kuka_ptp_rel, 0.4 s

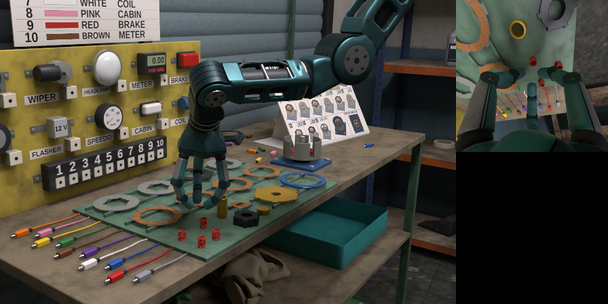R joints -56 29 60 -37 -93 -77, 387 351 67, 2 9 -100, -70 71 5, 25, tips 0 -22 152, 17 10 151, -17 10 151. Torso joints 837. Base. Camera -205 1055 414, 57 -78 -26, -80 -60 1

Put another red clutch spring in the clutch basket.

PTP_REL {A1 -0.21, A2 -0.25, A3 -0.79, A4 -0.07, A5 0.69, A6 0.76}
GRIP(29.0)
